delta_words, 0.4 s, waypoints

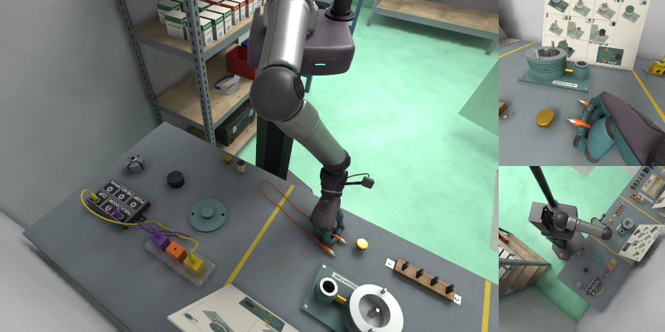R 260 755 347, 37 87 -33, -67 0 -75, 1, tips 18 35 106, 19 57 108, 6 44 64, -10 41 57, -21 41 52. Base. Camera 752, 0 77 64, 100 0 0

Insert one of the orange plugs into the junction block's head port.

R left 20 up 70 close 1t501511495i502489494m500501500r500501499l500501499 B500500500
